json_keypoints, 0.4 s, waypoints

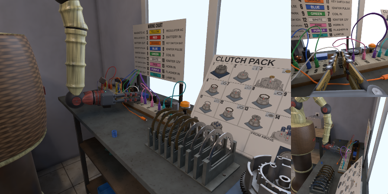R 588 -23 65, 97 -22 -11, -22 -97 0, 16. Camera 104 -704 330, 59 74 -31, 77 -63 -3
{"arm": {"points": [471.5, 3.5, 77.6, 591.8, -5.3, 64.7, 583.7, -40.7, 64.8]}}

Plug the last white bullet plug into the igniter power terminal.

{"arm": {"points": [426.7, 17.3, 93.8, 545.9, 6.8, 73.9, 537.8, -28.5, 76.8]}}
